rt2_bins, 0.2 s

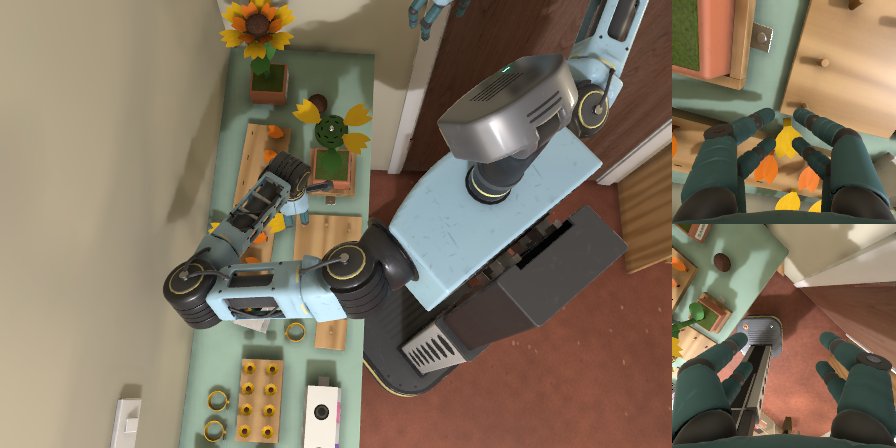R 398 -246 353, 1 0 -100, -1 -100 0, 74, tips 19 -45 131, 19 45 131, -19 45 131, -19 -45 131. L 345 180 51, 0 3 -100, -89 45 2, 18, tips 19 17 131, 19 -17 131, -19 -17 131, -19 17 131. Base. Camera -40 367 1284, 23 -19 -95, -62 -78 0

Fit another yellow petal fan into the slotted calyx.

0 128 128 128 128 128 128 84 128 128 128 128 128 128 128 128 128 128 128 128 127 127 124 122 137 136 213 128 128 128 128 128 128 128 128 128 128 128 128 128 128 128
